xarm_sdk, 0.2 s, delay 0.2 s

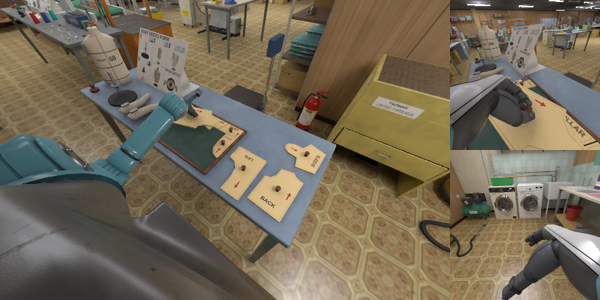R 294 -311 89, 64 -18 -75, -33 -94 -6, 96, tips 15 -12 123, 21 106 124, 4 106 125. L 511 519 106, 58 -10 -81, -17 -99 0, 10, tips 15 -33 125, 21 -59 126, 4 -58 125. Base. Head 38 50. Camera 126 47 565, 50 39 -77, 61 -79 0
right.set_servo_cartesian([293.7, -311.3, 88.7, -175.6, -41.3, -22.3])
right.set_gripper_position(850)
right.move_thumb(15.0, -12.0, 123.1)
right.move_index(21.2, 105.6, 124.3)
right.move_middle(4.0, 106.3, 125.3)
left.set_servo_cartesian([511.5, 519.0, 106.2, -179.8, -35.8, -9.9])
left.set_gripper_position(90)
left.move_thumb(14.6, -33.1, 124.6)
left.move_index(21.0, -58.7, 125.7)
left.move_middle(3.7, -57.9, 125.2)
base.move(0.0, 0.0, 0.0)
head.move(37.7, 50.4)

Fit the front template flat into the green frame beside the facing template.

left.set_servo_cartesian([488.5, 567.3, 104.1, -180.4, -35.5, 16.9])
left.set_gripper_position(0)
left.move_thumb(15.3, -40.0, 122.7)
left.move_index(20.7, -54.0, 124.2)
left.move_middle(4.0, -56.4, 124.6)
